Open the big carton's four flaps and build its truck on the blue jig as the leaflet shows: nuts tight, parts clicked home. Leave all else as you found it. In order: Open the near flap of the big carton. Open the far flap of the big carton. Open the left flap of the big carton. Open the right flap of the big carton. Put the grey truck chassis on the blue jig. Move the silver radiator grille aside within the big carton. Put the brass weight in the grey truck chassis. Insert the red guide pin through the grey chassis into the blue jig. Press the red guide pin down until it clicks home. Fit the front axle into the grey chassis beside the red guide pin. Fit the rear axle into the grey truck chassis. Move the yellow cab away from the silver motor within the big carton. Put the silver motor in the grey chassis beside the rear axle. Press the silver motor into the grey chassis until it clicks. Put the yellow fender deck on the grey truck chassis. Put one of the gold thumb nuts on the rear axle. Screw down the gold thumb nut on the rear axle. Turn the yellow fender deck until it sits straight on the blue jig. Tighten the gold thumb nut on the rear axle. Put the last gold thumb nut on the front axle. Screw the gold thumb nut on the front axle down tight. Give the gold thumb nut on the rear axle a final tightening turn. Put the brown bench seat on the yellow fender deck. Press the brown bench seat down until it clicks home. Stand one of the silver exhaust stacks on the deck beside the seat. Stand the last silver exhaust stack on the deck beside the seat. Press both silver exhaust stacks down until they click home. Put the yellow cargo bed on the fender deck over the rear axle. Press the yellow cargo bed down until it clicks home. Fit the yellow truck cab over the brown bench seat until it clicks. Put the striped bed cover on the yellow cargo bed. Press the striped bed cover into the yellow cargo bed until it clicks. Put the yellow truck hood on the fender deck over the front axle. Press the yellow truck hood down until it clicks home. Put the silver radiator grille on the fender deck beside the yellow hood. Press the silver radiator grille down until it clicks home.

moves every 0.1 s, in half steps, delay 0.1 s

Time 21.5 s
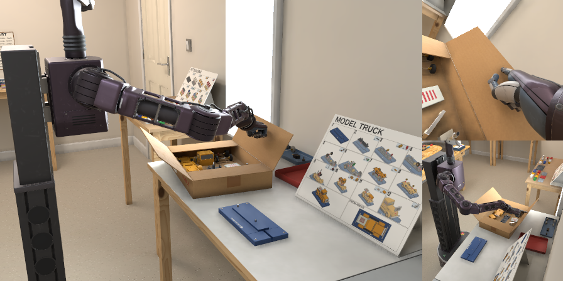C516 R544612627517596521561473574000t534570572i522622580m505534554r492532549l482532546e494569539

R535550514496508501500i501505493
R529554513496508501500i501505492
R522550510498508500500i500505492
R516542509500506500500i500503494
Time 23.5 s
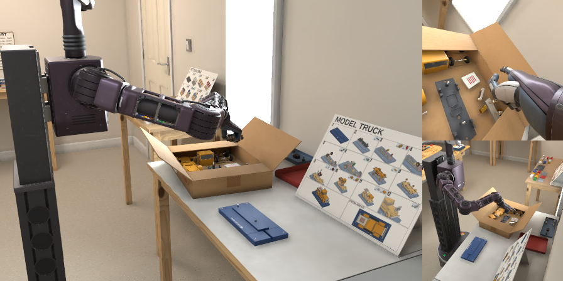C516 R514613620496600497574505567000t534570572i523620581m505534554r492532549l482532546e494568538

R454496490e509466505
R479498498e505478505
R494500501498500502500e505480503
Re503486506
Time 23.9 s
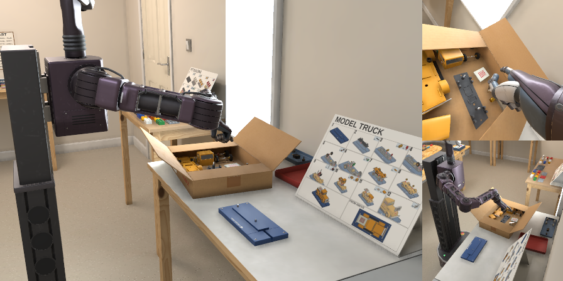C516 R506612618490599491575513565000t534570572i523620581m505534554r492532549l482532546e496562538

hold
R496498501
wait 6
R496500501
hold
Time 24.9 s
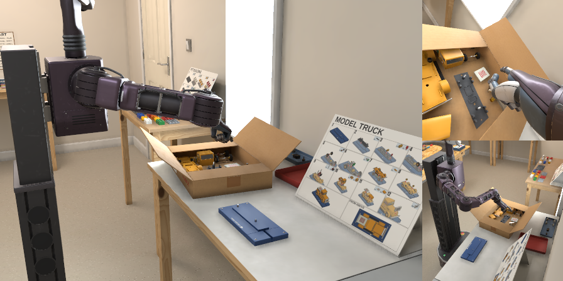C516 R506612618490599491575514565000t534570572i523620581m505534554r492532549l482532546e496560539

hold
R498498500
hold
R492502503502492500500
R483508507504480497500
R475514508508468497500
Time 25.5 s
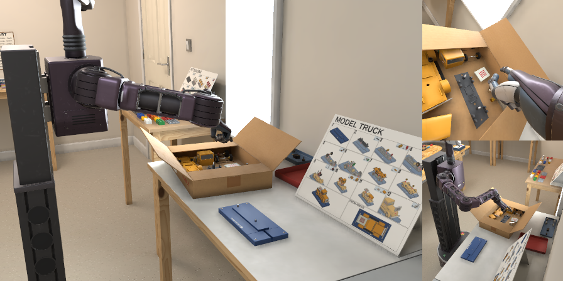C516 R506612618490599491573513567000t534570572i523620581m505534554r492532549l482532546e496560538

R472516511509464496500
R470516511509462496500
R470516511509462496500
R472516511509462496500e498504488
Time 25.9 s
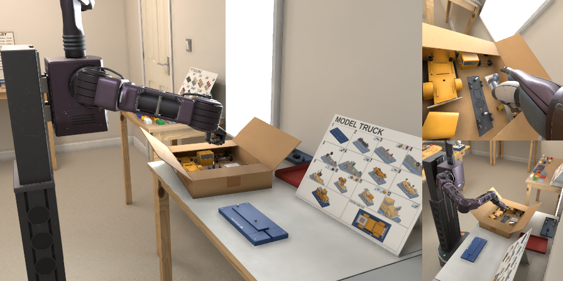C516 R501615620494600495555507583000t534570572i523620581m505534554r492532549l482532546e495563535

R471518509509462496500
R471518509509462496500
R472516511509462496500
R472516511510462498500
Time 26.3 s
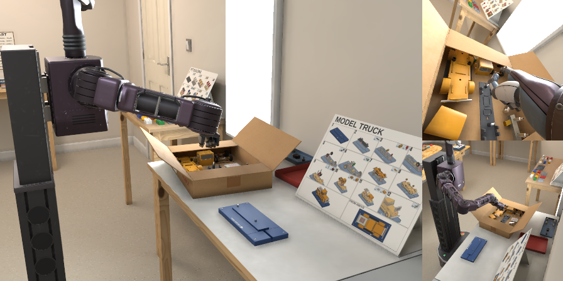C516 R495619622498600501531500595000t534570572i523620581m505534554r492532549l482532546e495564534

R472516511510462498500
R472518511509462496500
R474522515509462496500
R479532522510464498500
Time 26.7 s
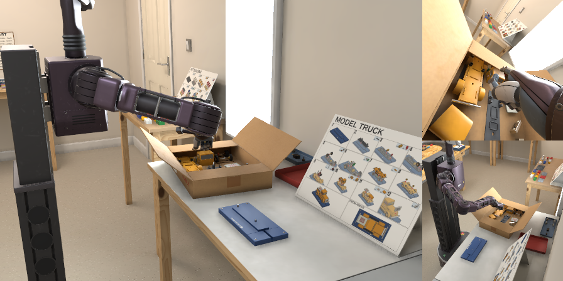C516 R490623625499600507503493600000t534570572i523620581m505534554r492532549l482532546e494565534

R487546533510468498500
R492552536508478499500
R493544532e494520538
R493528528502496500500e495514531
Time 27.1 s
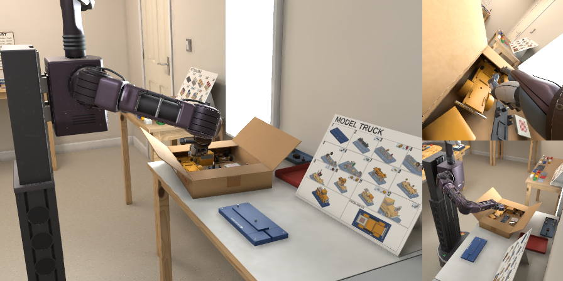C516 R487631631497599513481487597000t534570572i523620581m505534554r492532549l482532546e494569540

R491514530
R487504533
R487498533
R489482530
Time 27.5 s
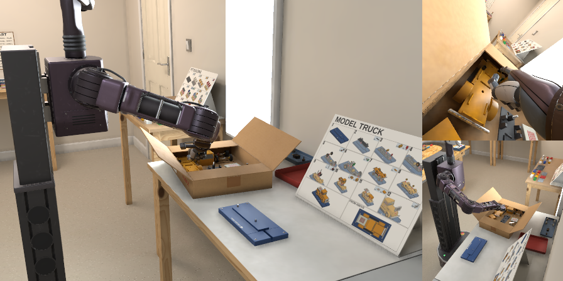C516 R486635637497599514479486597000t534570572i523620582m505534554r492532549l482532546e492571547

R492460524i500501499
R492446522i500502498
R490444526
R487448533
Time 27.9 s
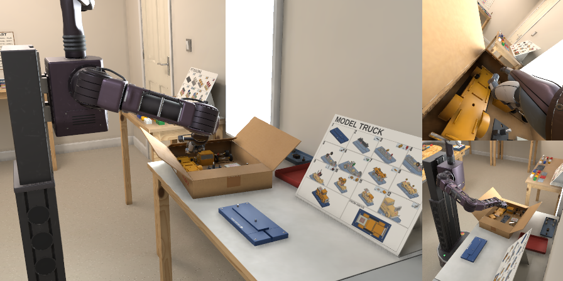C516 R484629642497599514480486597000t534570572i523621581m505534554r492532549l482532546e493568551

R485456541
R482466550i500499500e496478547
R481474556i500500499
R480484558498500500500
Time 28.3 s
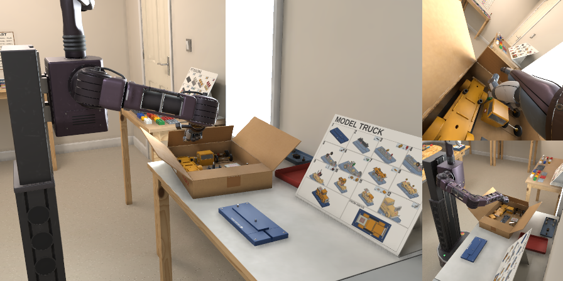C516 R482620650497599514479486597000t534570572i522621581m505534554r492532549l482532546e493563558

R480494558496500499500
R480506558496500499500i500501499
R481518556496500499500i500501500
R483530552495500497500i500499502
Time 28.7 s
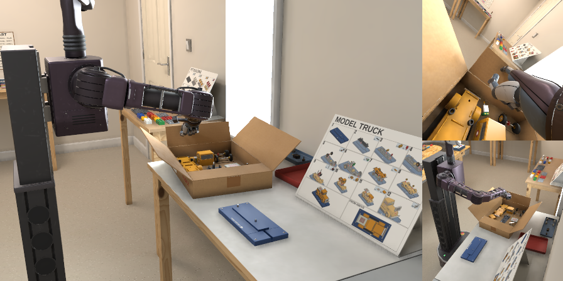C516 R478618662497599511479489597000t534570572i522621580m505534554r492532549l482532546e489563570

R485538543495500497500i500498503
R489536532496502499500e466536537
R493526519i501498502e474536523
R495514509500500498500i501500500e485522509
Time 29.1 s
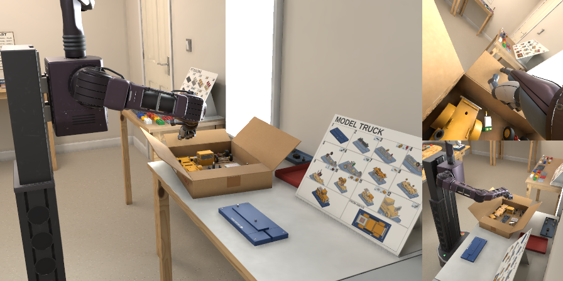C516 R475625671498600507480492598000t534570572i522620583m505534554r492532549l482532546e482568581

Ri501501498e492512503
R499492494i500502496
R503474485i500504494
R507454468500502500500i499503495
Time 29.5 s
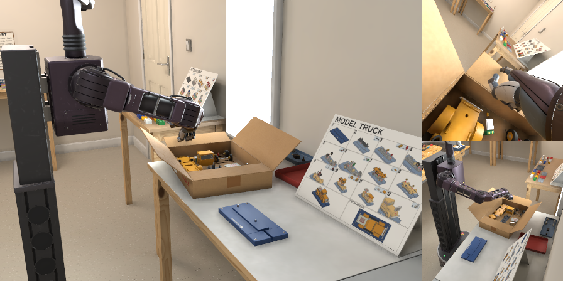C516 R475627672498600507479493598000t534570572i523620582m505534554r492532549l482532546e480571581

R510434452498504500500
R510434431498512500500i499499502
R505454414500526500500i500498504
R499478405500536500500
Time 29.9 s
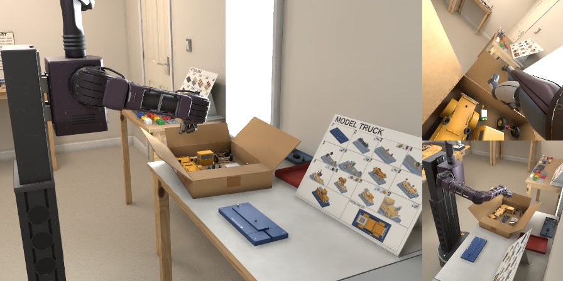C516 R477615662499600507484493598000t534570572i522623577m505534554r492532549l482532546e488565571

R499488401498538500500
R498492411498540502500
R500494429500540500500
R501498449500540500500
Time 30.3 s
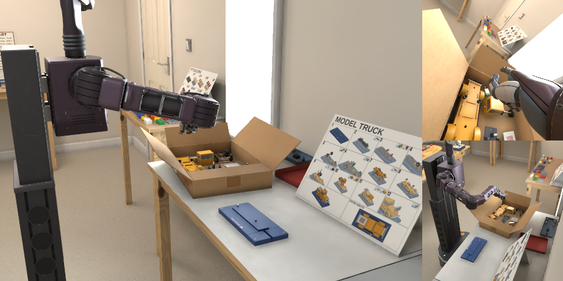C516 R478612643501600507510493599000t534570572i522621581m505534554r492532549l482532546e494565552

R502502467500540500500e498514480
R502506479500540500500e498508498
R503506485500538498500
R504506487500538498500e496506513
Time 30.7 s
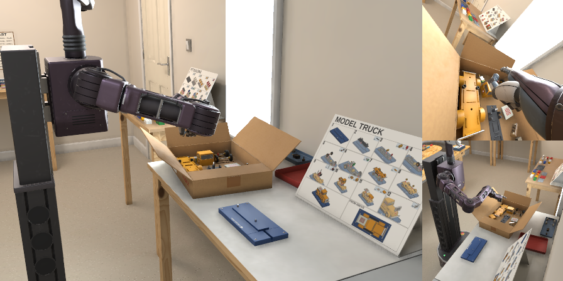C516 R479612635503600508538492592000t534570572i522621581m505534554r492532549l482532546e494568546

R504506489500540498500e501492518
R505508491500540498500e505476528
R505508493500538498500e506466533
R503506495500538498500e508440545
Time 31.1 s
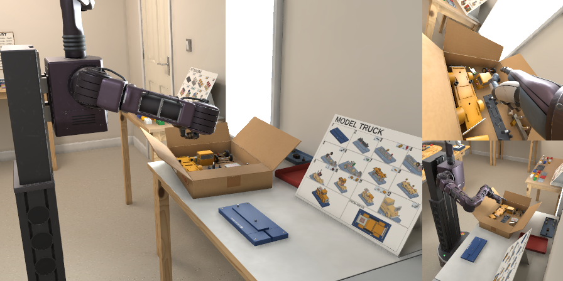C516 R480613632506600507562491578000t534570572i522621581m505534554r492532549l482532546e494567550

R503506495500540498500e507408562
R505506495500540498500e497392576
R507508495500540498500e487404575
R507506495500542498500e476420573
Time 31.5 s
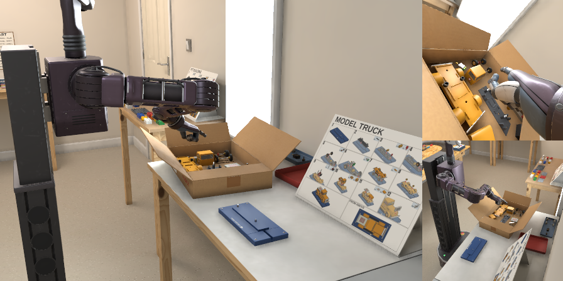C516 R481615631509599505581490558000t534570572i522621581m505534554r492532549l482532546e494551561

R505506495500540498500e470434570
R505506495500540498500e468448562
R505504495502540498500e467462557
R505506495502540498500e468474550
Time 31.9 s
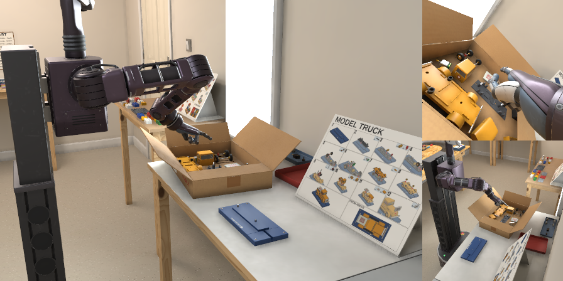C516 R483617629511599503594488532000t534570572i522621581m505534554r492532549l482532546e489537576

R506506497500540498500e468478546
R506508497500540500500e469486542
R506506497500540498500e474492535
R505506495500536498500e475492531
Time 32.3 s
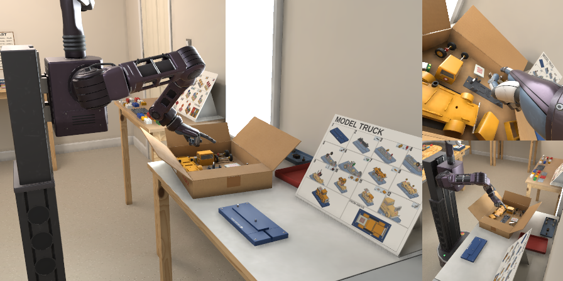C516 R485618628513599500599487503000t534570572i522621581m505534554r492532549l482532546e482532585

R505506495500534498500e477496529
R504504497502526498500
R502502498500514500500
hold
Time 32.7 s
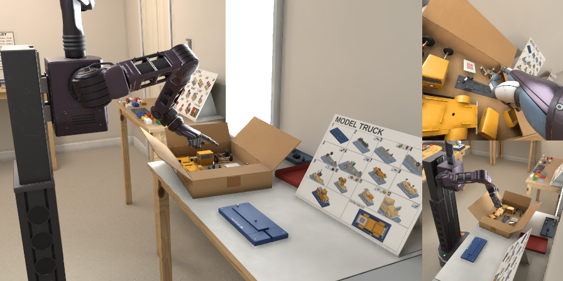C516 R486619627514599497597486479000t534570572i522621581m505534554r492532549l482532546e478532590

R498500500500500500500
Re495496505
hold
hold
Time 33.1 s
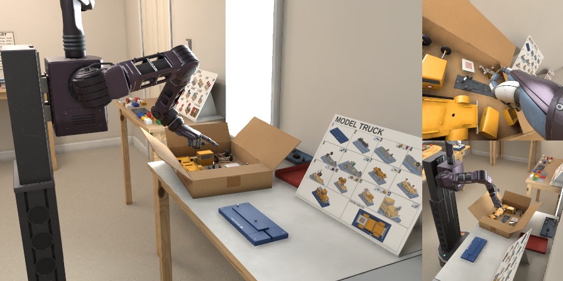C516 R486620627513599497596486477000t534570572i522621581m505534554r492532549l482532546e478532591

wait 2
R500498498
hold
R500500498
hold
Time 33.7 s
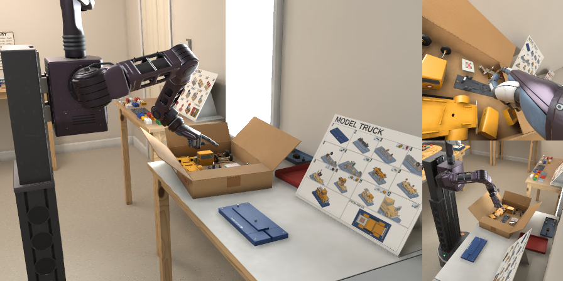C516 R486619627513599497596486478000t534570572i522621581m505534554r492532549l482532546e478532591

hold
hold
R504518477500514500500
R510538454500528500500e508524497
R512550441500534500500e509530494
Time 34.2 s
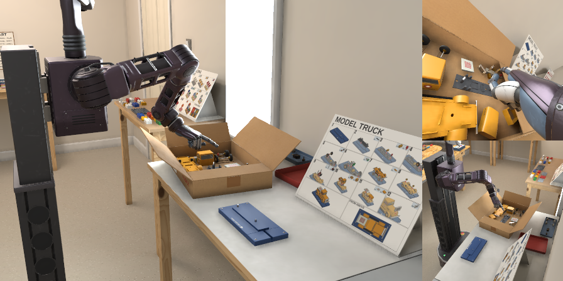C516 R487621625513599497596486474000t534570572i522621581m505534554r492532549l482532546e478533590

R514550443500532500500e511534492
R517544456500522500500e516534485
R520534474e515530483
R522526484e519528482
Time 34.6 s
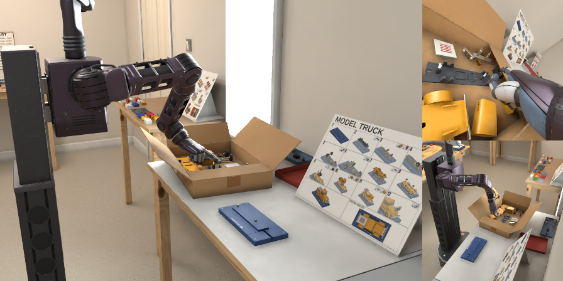C516 R490631614512599494588487455000t534570572i522621581m505534554r492532549l482532546e481539588

R524518486e518524476
R526510485e518516476
R524504486e515508479
R522488486e513490479
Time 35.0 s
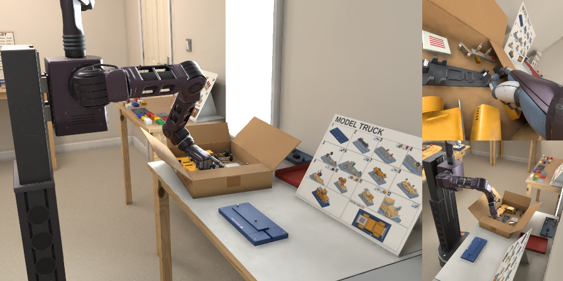C516 R496635611512599494588487454000t534570572i523620582m505534554r492532549l482532546e484544584

R520474484500502500500e513480479
R513458483i499501498
R507448481i498501498
R504446475500500502500i498502498
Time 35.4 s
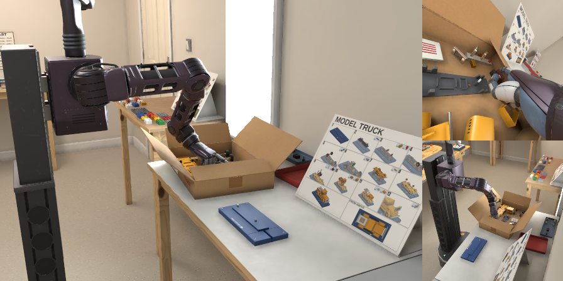C516 R500631608512599494588487453000t534570572i523620582m505534554r492532549l482532546e487540579

R507448470503500504500
R509456462503500504500i500501499e511452457
R510462456503500504500i501499501
R513470449503500508500i503499500
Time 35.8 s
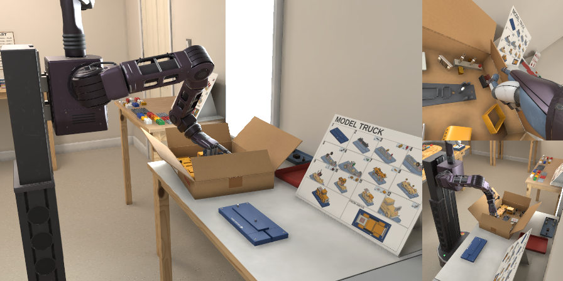C516 R502620602510599495588489454000t534570572i521622580m505534554r492532549l482532546e490530571

R515476447504500511500i503499501
R514484443507500515500i502498501
R514490443509502519500i500499501
R516500442512502524500i497500500
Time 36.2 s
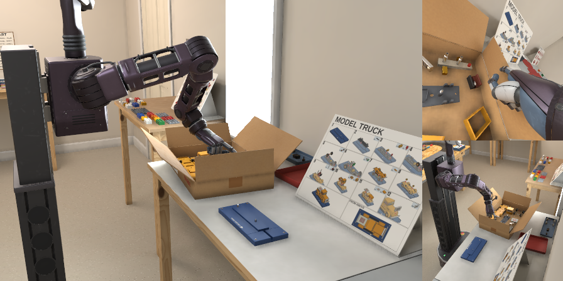C516 R505615591502600499589497454000t534570572i525620581m505534554r492532549l482532546e493524557

R517510444513500528500i495501499e510516386
R514518451515500526500i494502498e507536391
R509524462512500522500i494501500e503540412
R506518479509500515500i496499502e500534445
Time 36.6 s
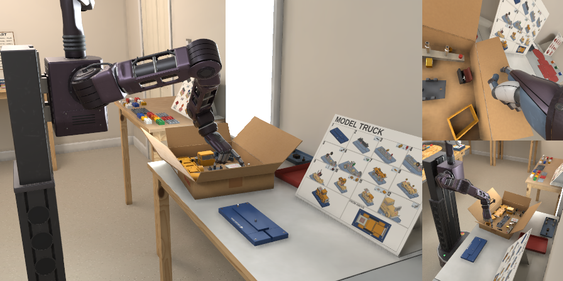C516 R508617579484598508587518454000t534570572i521620581m505534554r492532549l482532546e495526535

R501508494i500499502e500524467
R496496503i504498502e500510488
R494484509498496498500i508499501e499492504
R488462522497492492500i510501497
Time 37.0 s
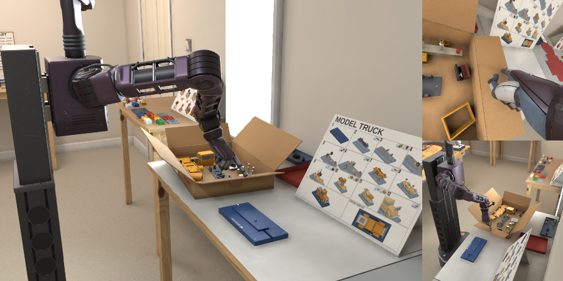C516 R508619577478597512586525455000t534570572i519620582m505534554r492532549l482532546e495531527

R481446532494486489500i510502495
R484446533496476489500i503502497
R487458529496468491500i496500500
R490470524498464490500i493499502
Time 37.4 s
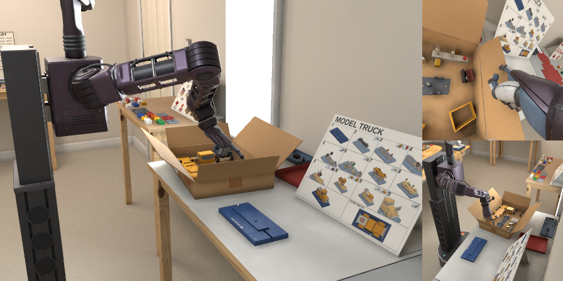C516 R506610582483598507591518464000t534570572i530621579m505534554r492532549l482532546e494525531

R493478519499462492500i494499502e494480501
R495482519499462494500e494480499
R493484519499462494500
R495486519499462494500
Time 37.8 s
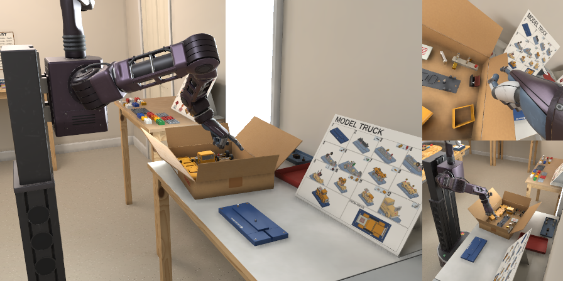C516 R505605586487599502599513489000t534570572i523621581m505534554r492532549l482532546e493521531

R496490521501462494500e500504486
R498492525501462496500e503518481
R501496526501462496500e505528481
R502498532501462496500e507530481
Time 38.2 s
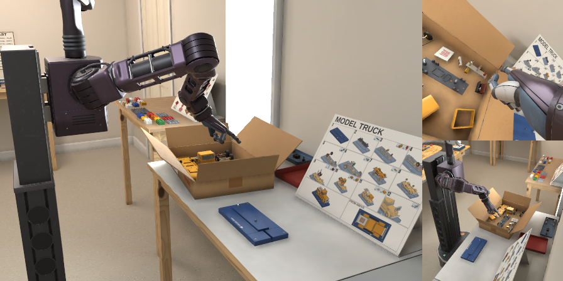C516 R504603590491600499598509517000t534570572i523621581m505534554r492532549l482532546e493521529

R502500534504462497500e505532485
R502502536504462497500e506530487
R504502534503462495500
R504502534503462495500
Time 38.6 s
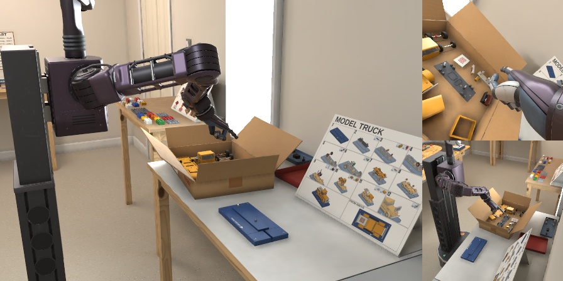C516 R505603597494600498590506543000t534570572i523621581m505534554r492532549l482532546e494527527

R502502536504462497500
R502500536502462498500
R504500534501462496500
R504500534503462495500
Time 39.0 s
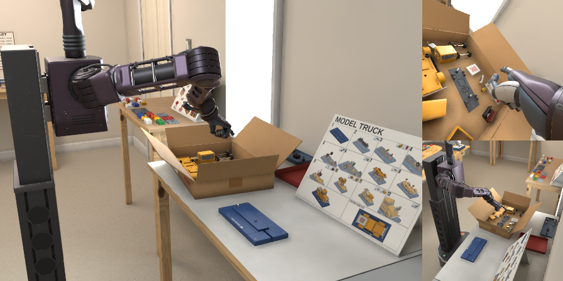C516 R506603604497600498575504566000t534570572i523621581m505534554r492532549l482532546e495529528

R502502534504464497500
R502500532504466497500
R501500528502470498500e502506512
R501500518502480498500
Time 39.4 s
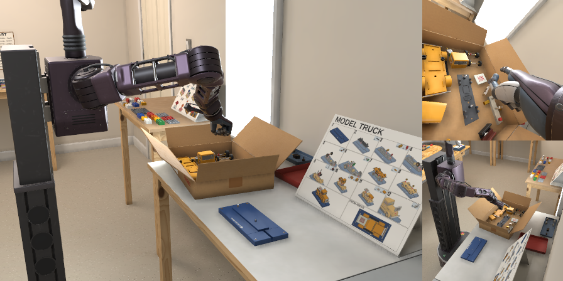C516 R508604611499600500555501584000t534570572i523621581m505534554r492532549l482532546e495528532

R499500508
hold
R498500500500500500500
R498500500
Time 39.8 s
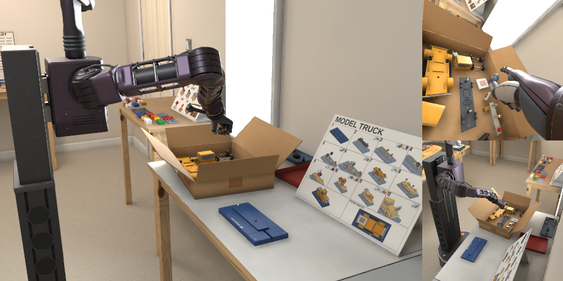C516 R508604613500600500547500588000t534570572i523621581m505534554r492532549l482532546e496529533

hold
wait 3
R496498503
hold
hold
